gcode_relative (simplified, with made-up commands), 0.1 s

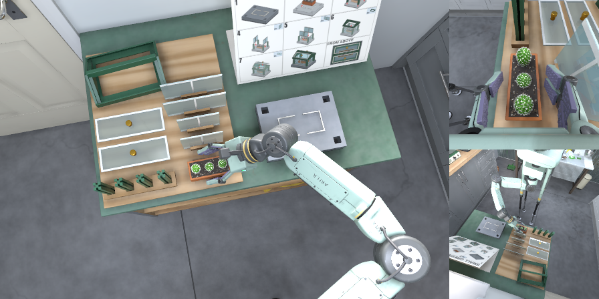R 691 108 52, -9 73 -68, 99 12 0, 76. Base. Camera 519 84 1035, 22 -2 -98, -8 -100 1

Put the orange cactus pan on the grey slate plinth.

G91 G1 X0.1 Y0.2 Z-1.1
